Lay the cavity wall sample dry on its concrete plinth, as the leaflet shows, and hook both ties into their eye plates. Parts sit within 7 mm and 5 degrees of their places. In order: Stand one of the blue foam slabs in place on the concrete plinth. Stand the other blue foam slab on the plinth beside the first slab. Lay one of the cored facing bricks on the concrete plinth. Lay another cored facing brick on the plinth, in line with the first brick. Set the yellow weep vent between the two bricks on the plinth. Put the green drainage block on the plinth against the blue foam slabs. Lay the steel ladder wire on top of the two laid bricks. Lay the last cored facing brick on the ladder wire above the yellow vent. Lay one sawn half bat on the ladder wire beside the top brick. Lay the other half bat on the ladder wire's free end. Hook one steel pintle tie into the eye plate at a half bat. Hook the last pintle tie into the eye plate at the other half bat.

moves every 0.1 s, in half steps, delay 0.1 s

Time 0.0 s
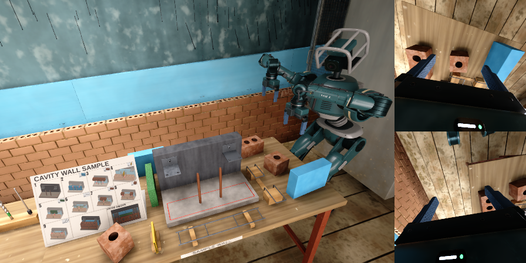C530 R609636573500600501533501406110e621593645 L617646490500600500532500405110e681602453

hold
R500494500 L500494500
R500482500e500482500 L500482500e500482500
R500466500e500464500 L500466500e500464500
R500454500e500456500 L500454500e500456500
R500450500e502456499 L500450500e499456503
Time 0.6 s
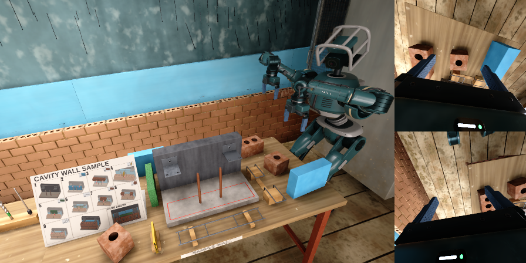C530 R609630573500600501533501406110e621589645 L617641490500600500532500405110e681598453

R500454500e502458499 L500454500e499458503
R500462500e500462500 L500462500e500462500
R500464500e498462501 L500464500e500462500
R500466500e498462501 L500466500e499462498
R500476500e498468501 L500476500e501468497
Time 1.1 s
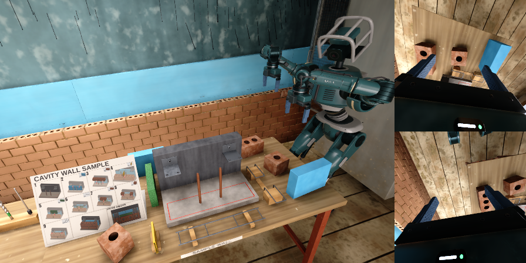C530 R609618573500600501533501406110e621577645 L617629490500600500532500405110e681586453

hold
hold
hold
L500498500
hold
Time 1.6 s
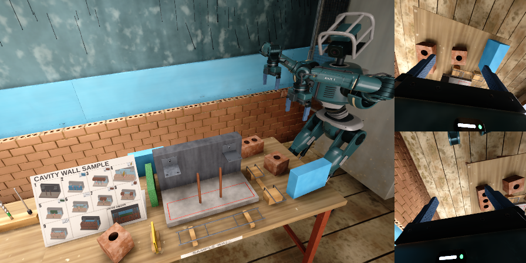C530 R609616573500600501533501406110e621573645 L617627490500600500532500405110e681582453

R503500507 L503506492500500500462
R509500527 L511520474
R514500548 L521534450500498500500
R520498570 L528546432
R525498581 L532554422500498500500
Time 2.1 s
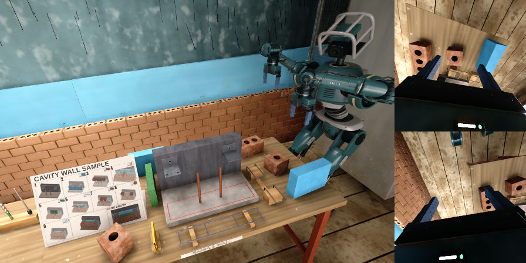C530 R611616581500600501533501406110e622575651 L620632482500600500533500406083e685585449

R526500584500500500500e537526578 L534558421
R524500585e542528576 L534558421500498500500
R524500583 L534556419
R522500573 L534556419498498501500e552524480
R516500554500500500500 L534556421497496499500e550524484
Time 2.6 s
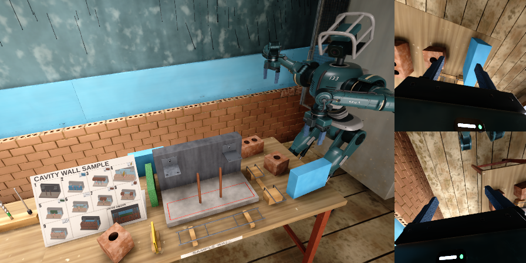C530 R618616604500600500533500406110e632583672 L630648460500600501534501406072e700596439

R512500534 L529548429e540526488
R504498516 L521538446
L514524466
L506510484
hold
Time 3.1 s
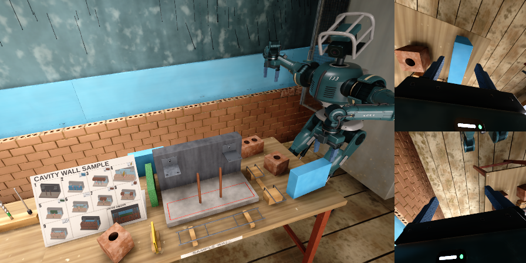C530 R620616610499600500533500406110e637588678 L636659445500600500536500407072e710602436

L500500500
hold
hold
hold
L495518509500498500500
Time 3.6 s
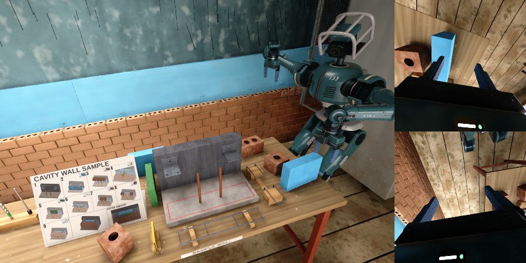C530 R620616610500600500533500406110e637588678 L636659445500600500536500407072e710602436

L494536516501498502500
L495546513
L498546505
L498544501
L500548500
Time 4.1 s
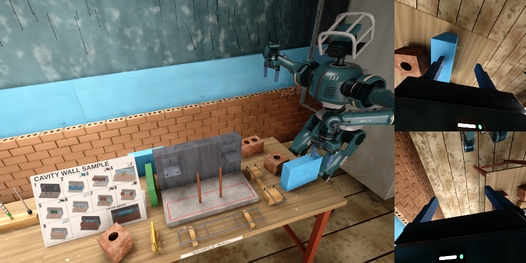C530 R621616610500600500533500406110e637588678 L635668448499600500537501407072e709604436

L501552497
L503550497
L503540497
L503532497494498496460
R498500496
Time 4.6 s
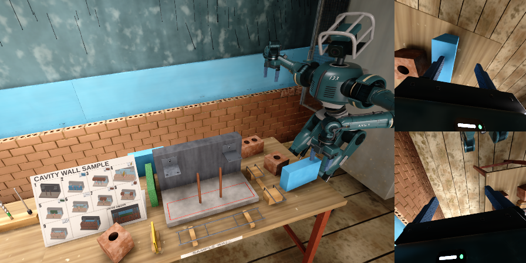C530 R621616610499600500533500406110e637588678 L635674448499600503536503407072e709607436

hold
hold
hold
hold
hold
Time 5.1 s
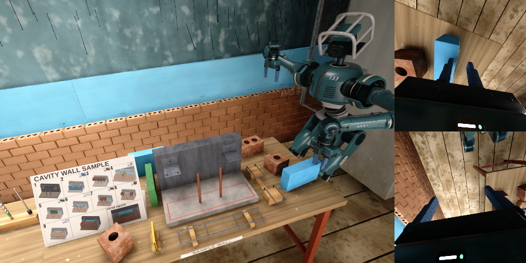C530 R621616610499600500533500406110e637588678 L635675448499600501537502407032e708607436

L500510496497500499500
hold
hold
hold
hold
L499504498498500501540
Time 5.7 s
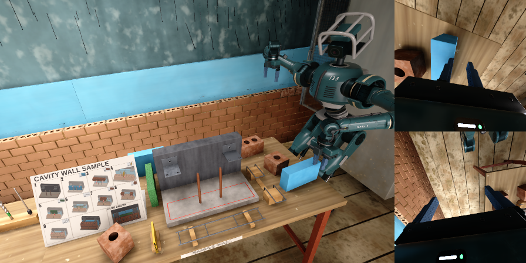C530 R621616610500600500533500406110e637588678 L635676448500600501537501407032e708607436

hold
hold
hold
hold
hold
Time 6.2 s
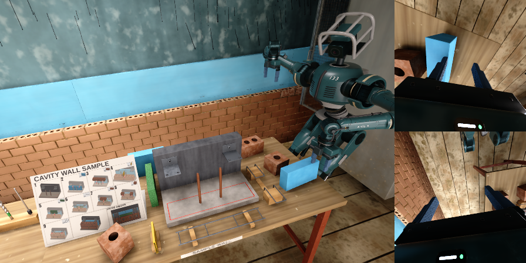C530 R621616610499600500533500406110e637588678 L635675447499600500537500407062e708607436

hold
hold
L498496501e496488502
L498478501e496488502
L498456501e503486501
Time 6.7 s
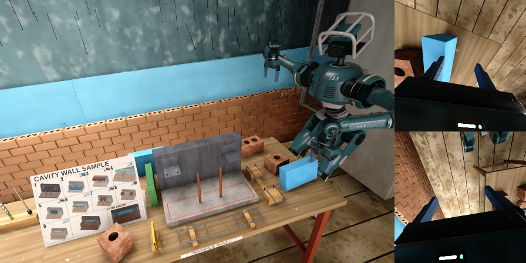C530 R621616610500600500533500406110e637588678 L635675447500600500537500407072e708606436

L500442500500500500500
L500506500
hold
hold
hold
hold
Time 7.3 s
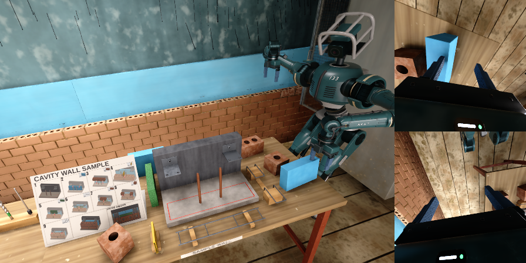C530 R621616610500600500533500406110e637588678 L635672447499600501537501407071e708605436

L503498492
L505492487
L505484487
L504480490
L502474495
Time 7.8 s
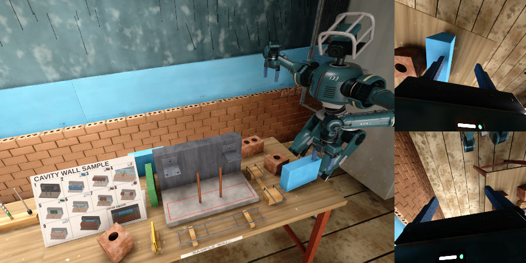C530 R621616610500600500533500406110e637588678 L636670445500600500536500407072e710605436

L500470500
L498466505
L496464512
L489470531
L481480549
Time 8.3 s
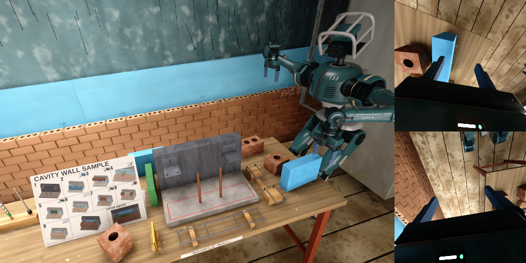C530 R621616610500600500533500406110e637588678 L635661447499600500537500407072e710603436

L480492552499498498500
L485498543
L493500525e484492504
L497500508e494494502
Le498498501
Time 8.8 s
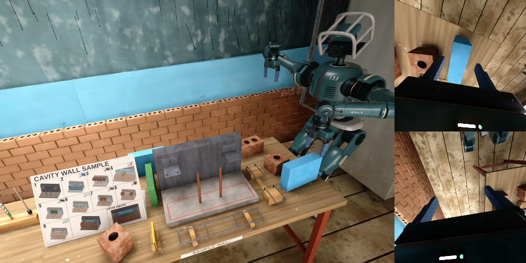C530 R621616610500600500533500406110e637587678 L631659457500600500537500407072e704601438

L500500500
hold
hold
L500520500
L500540500
L499548498501498502500
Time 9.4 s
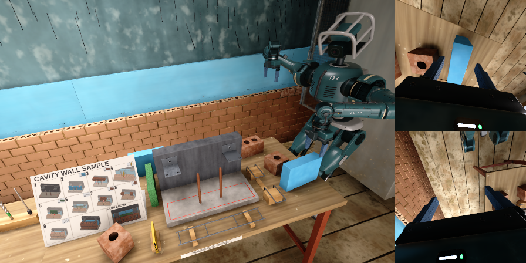C530 R621616610500600500533500406110e637588678 L631662457500600500537500407072e703601438

L499544498
L500542500
L501540502
L500532500
L500524500
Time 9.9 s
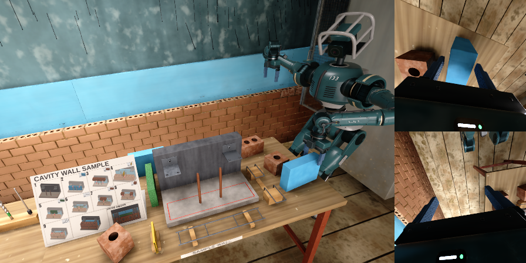C530 R620616610500600500533500406110e637588678 L631674457500600500538500408072e703605437

L500512500e496496502
L500504500
hold
hold
L500500500500500500460
hold
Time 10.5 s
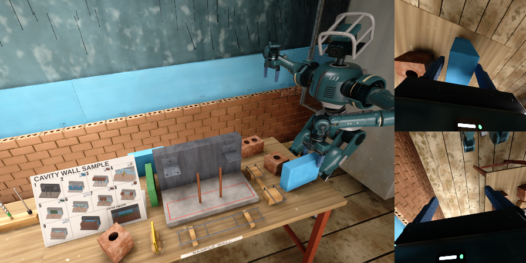C530 R621616610500600500533500406110e637588678 L631676457499600500538500408072e702605437

hold
hold
hold
hold
hold
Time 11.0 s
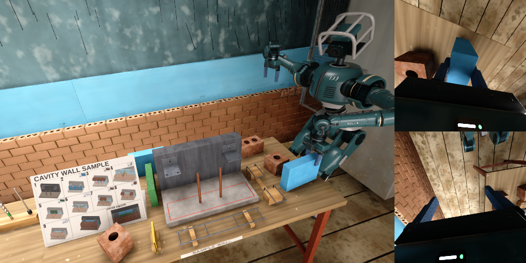C530 R621616610500600500533500406110e637588678 L631676457499600500538500408043e702605437

hold
hold
L499472498500502500500
L502440495499504498495
L507414486499512498500
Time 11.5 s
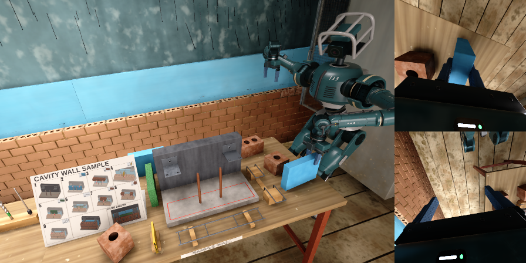C530 R620616610500600500533500406110e637588678 L631674457499600500538500407036e703605437

L509404475500522500500
L512400467500526500500
L514400466500526500500e516470502
L512402467499526498500
L512402467499526498500
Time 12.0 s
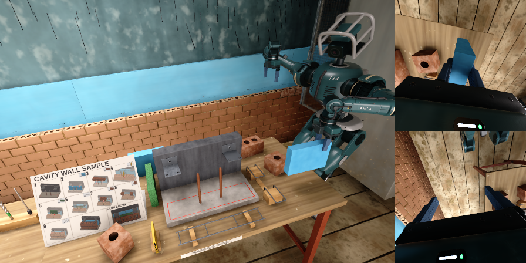C530 R621616610500600500533500406110e637588678 L634648450499600500519500402036e708598437

L510402468500526500500
L512400467500528500500
L513402469499526498500e494466511
L511408469500524500500e491456515
L509426475498520501500e495458515
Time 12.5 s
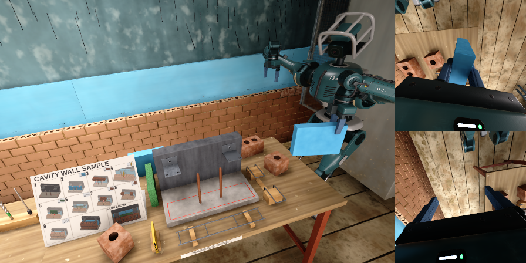C530 R621616610500600500533500406110e637588678 L637620441500600500493500400036e708591439

L506450482498514501500e499466513
L503474492
L501492497500502500500
hold
hold
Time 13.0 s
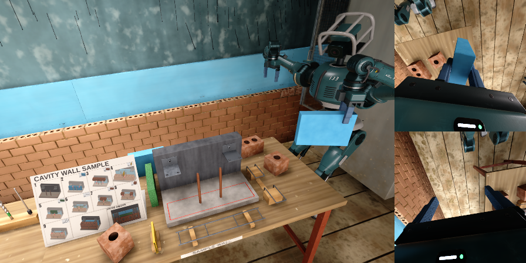C530 R621616610500600500533500406110e637588678 L639608437500600500482500402036e707583442

hold
B500499501
B501496502
B502493504
B503490506
B503488507
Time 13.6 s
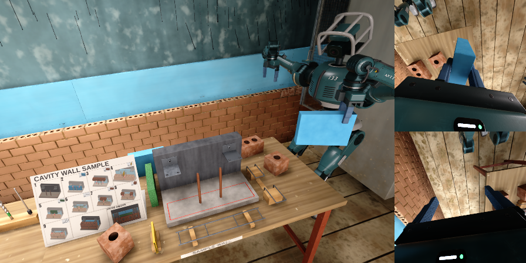C530 R619616611500600500534500406110e635588679 L639608438500600500483500401036e707584443

B503485508
B504483510
B505480512
B506478513
B506476514
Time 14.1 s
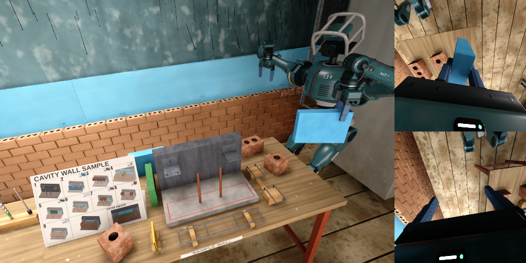C530 R612616615500600500538500407110e626588684 L639608443500600500487500401036e707584451

B507474515
B507472517
B508470518
B508468519
B509467519
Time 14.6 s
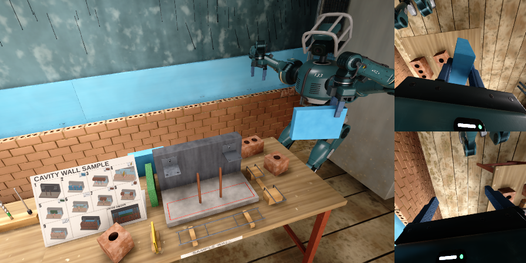C530 R600616622500600500543500410110e611588691 L638608452500600500493500400036e705584463

B509466520
B509464521
B510463522
B510463522
B510462522
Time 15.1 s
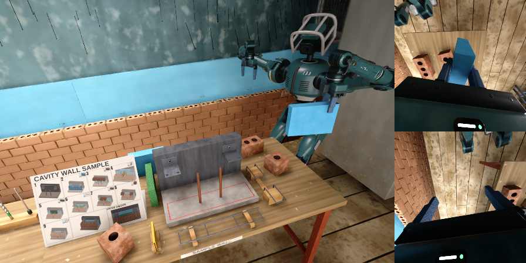C530 R587616629500600500550500413110e590588699 L636608462500600500500500400036e702584479

B510462523
B510462523
B510462523
B510461523
B510462522
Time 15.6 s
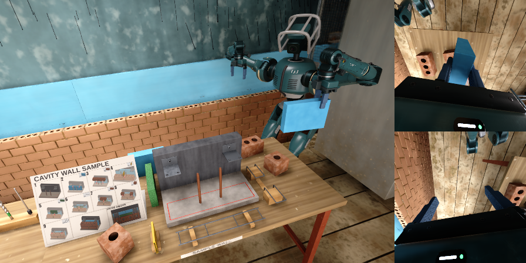C530 R569616635500600500557500418110e566588705 L633608473500600500509500400036e698584497

B510463522
B510463522
B510464521
B509465520
B508467520
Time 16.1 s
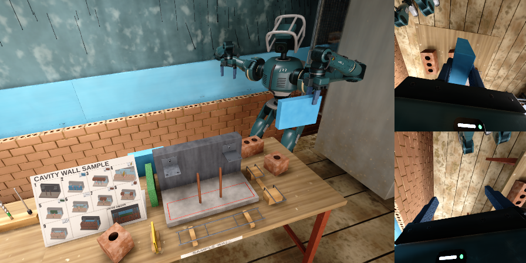C530 R552616640500600500564500423110e543588710 L629608484500600500518500402036e692584513

B508468519
L500500500 B508470518
B508472517
B507474516
B506475514
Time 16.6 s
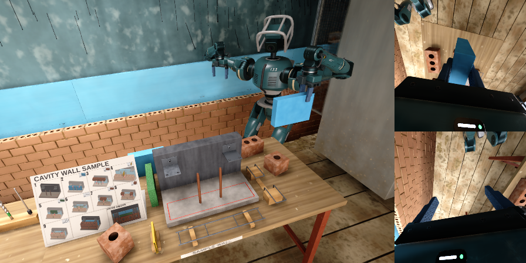C530 R535616643500600500570500429110e523588712 L625608494500600500525500403036e686584527

B505477513
B505480512
B505483510
B504485508
B503488507
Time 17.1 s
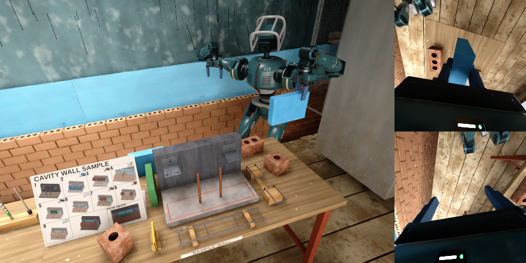C530 R526616645500600500573500432110e509588713 L622608500500600500530500405036e681584536

B502490506
B502493505
B501496503
B501498501
B502498500
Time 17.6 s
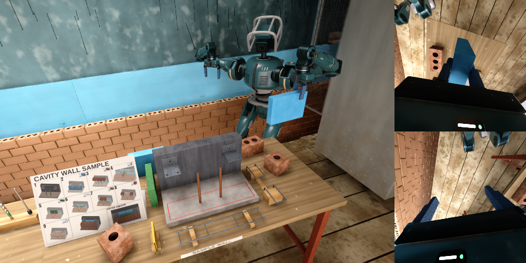C530 R522616645500600500574500433110e504588713 L621608502500600500531500405036e679584539

B505496501
B510493503
B514490505
B518487505
B522485506
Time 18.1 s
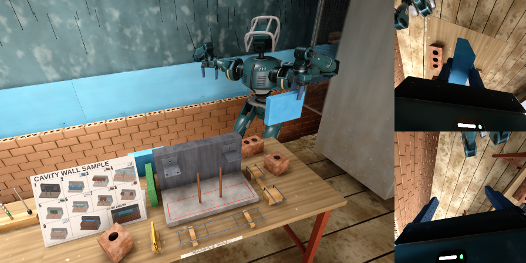C530 R517616643500600500575500434110e498588711 L618608501500600500532500405036e675584539

B525482508
B528480509
B532477509
B536475510
B538473511
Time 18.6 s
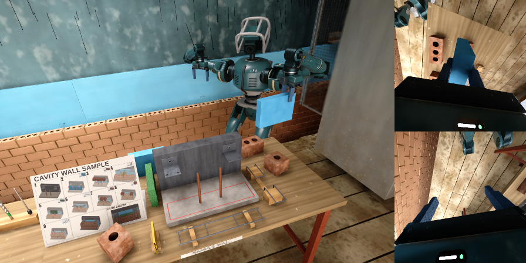C530 R500616636500600500577500436110e479588703 L605608497500600500535500406036e661584536

B541472512
B544470513
B546468514
B548467515
B549466515
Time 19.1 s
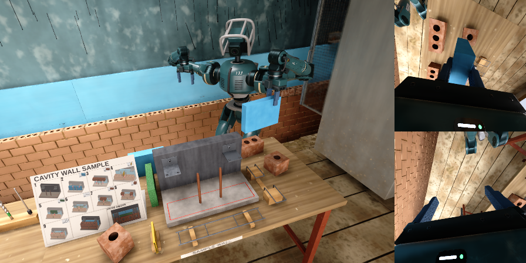C530 R470616622500600500580500440110e449588689 L582608488500600500540500408036e639584532

B551464515
B553463515
B554463516
B554463516
B554462516
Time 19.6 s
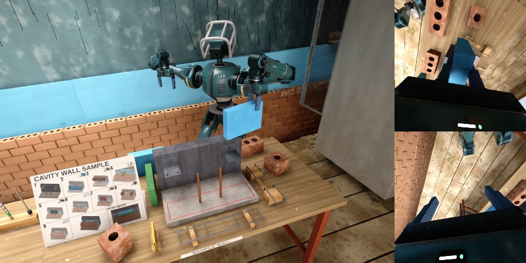C530 R438616604500600500584500445110e413588670 L558608478500600500546500411036e612584524

B555462516
B555462516
B553463516
B552463516
B551464516
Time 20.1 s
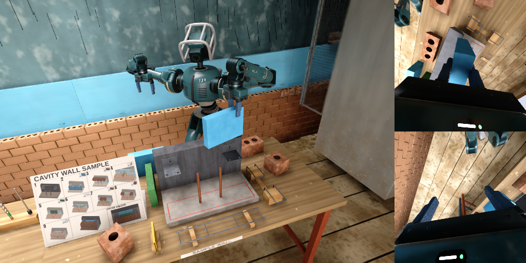C530 R406616583500600500587500451110e377588648 L533608465500600500551500414036e584584515

B551465515
B549467514
B547468514
B544469513
B541471512
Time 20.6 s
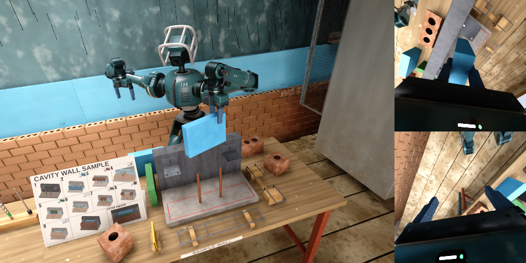C530 R381616565500600500589500455110e345588625 L514608453500600500555500417036e560584505

B538473511
B536475511
B533477510
B530479509
B526482508
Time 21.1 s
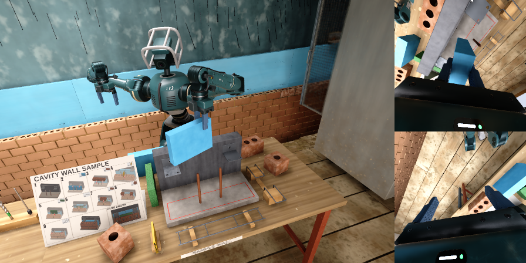C530 R360616549500600500591500459110e321588607 L498608443500600500559500419036e541583496

B522484507
B518487505
B515489504
B511492503
B507495502
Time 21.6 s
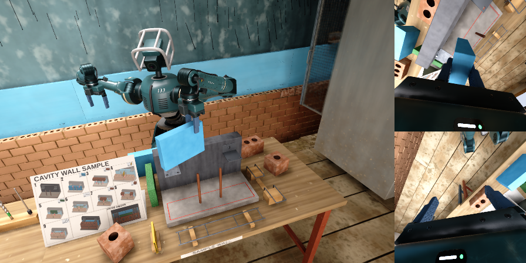C530 R348616539500600500592500462110e309588597 L488608436500600500561500421036e531583491

hold
hold
hold
hold
hold
L504526494
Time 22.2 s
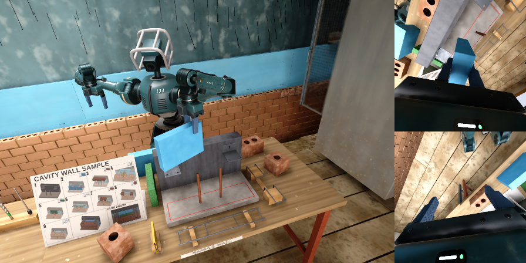C530 R347616538500600500592500462110e307588595 L488608436500600500561500421036e530584490

L510552487
L512556486
L509544490
L502524495
hold
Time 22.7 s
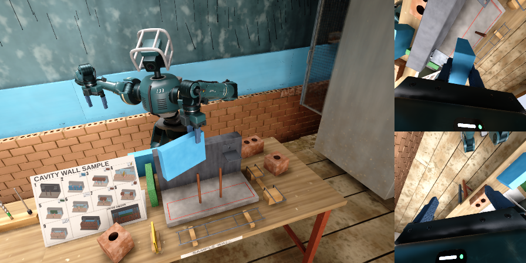C530 R347616538500600500592500462110e307588595 L490619433500600500561500421036e532589490

L500500500
hold
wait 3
L500528500
L500558500
L502576499e514522503
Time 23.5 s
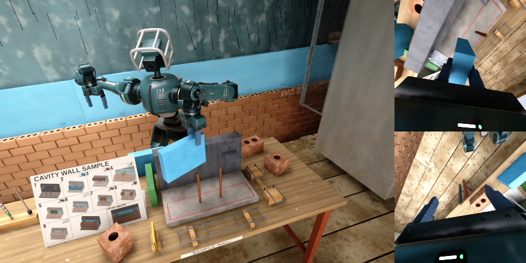C530 R347616538500600500592500462110e307588595 L490622433500600500561500421036e533590490

L500584500
L498588501
L500590500
L502588499
L500586500
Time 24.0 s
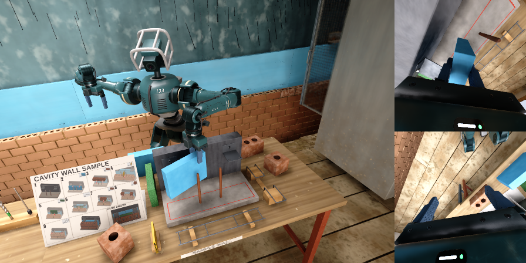C530 R347616538500600500592500462110e307588595 L490643433500600500561500421036e537598491

L500574500500502500500e501514497
L500562500
L498548501
L499540503500504500500
L499522507500518500500
